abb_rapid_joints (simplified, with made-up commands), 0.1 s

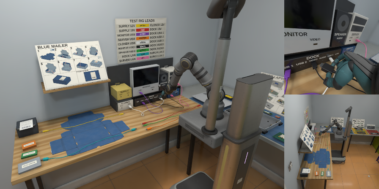R joints -45 38 -34 120 33 -16 53, 550 71 97, 45 35 -82, 62 -78 1, 9, tips 14 23 91, 15 51 93, 5 38 52. Torso joints 580. Base. Camera -637 930 753, 80 -45 -40, -50 -87 -1
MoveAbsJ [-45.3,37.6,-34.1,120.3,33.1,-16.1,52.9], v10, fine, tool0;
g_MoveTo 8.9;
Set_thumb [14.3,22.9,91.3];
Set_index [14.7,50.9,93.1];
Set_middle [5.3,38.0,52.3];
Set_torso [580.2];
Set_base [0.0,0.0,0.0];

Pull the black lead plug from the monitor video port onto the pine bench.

MoveAbsJ [-33.2,33.5,-20.7,126.9,13.5,-25.4,57.4], v600, fine, tool0;
g_MoveTo 0.0;
Set_thumb [14.8,34.9,85.2];
Set_index [18.8,33.9,82.9];
Set_base [0.0,-0.1,0.0];
